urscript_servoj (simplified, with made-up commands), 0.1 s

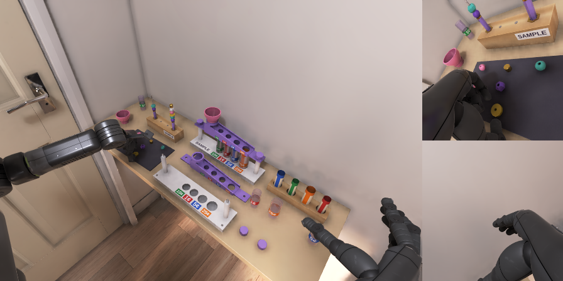R joints 0 32 3 131 -148 40 -105, 469 -215 337, 58 76 -29, 81 -53 24, 96, tips 15 -12 123, 21 106 124, 4 106 125, -13 107 122, -28 104 102. L joints -7 32 -3 107 -5 -81 68, 370 429 13, 2 2 -100, -55 -83 -3, 20, tips 16 -23 106, 17 -71 107, 6 -43 74, -10 -40 66, -21 -39 60. Torso joints 389. Base. Camera 189 -222 659, 47 56 -68, 77 -64 2
right: servoj([-0.0009, 0.5551, 0.0605, 2.2798, -2.5744, 0.7038, -1.8370])
right: rq_move(0)
right: set_thumb([0.015, -0.012, 0.123])
right: set_index([0.021, 0.106, 0.124])
right: set_middle([0.004, 0.106, 0.125])
right: set_ring([-0.013, 0.107, 0.122])
right: set_little([-0.028, 0.104, 0.102])
left: servoj([-0.1135, 0.5526, -0.0525, 1.8619, -0.0787, -1.4163, 1.1935])
left: rq_move(203)
left: set_thumb([0.016, -0.023, 0.106])
left: set_index([0.017, -0.071, 0.107])
left: set_middle([0.006, -0.043, 0.074])
left: set_ring([-0.010, -0.040, 0.066])
left: set_little([-0.021, -0.039, 0.060])
set_torso([0.389])
set_base([0.000, 0.000, 0.0000])

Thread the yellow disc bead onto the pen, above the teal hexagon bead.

right: servoj([-0.0002, 0.5555, 0.0607, 2.2803, -2.5742, 0.7049, -1.8365])
left: servoj([-0.1125, 0.5476, -0.0630, 1.8313, -0.0886, -1.3863, 1.2049])
left: set_thumb([0.017, -0.023, 0.107])
left: set_middle([0.006, -0.043, 0.075])
left: set_ring([-0.009, -0.040, 0.066])
set_base([0.000, 0.000, 0.0001])
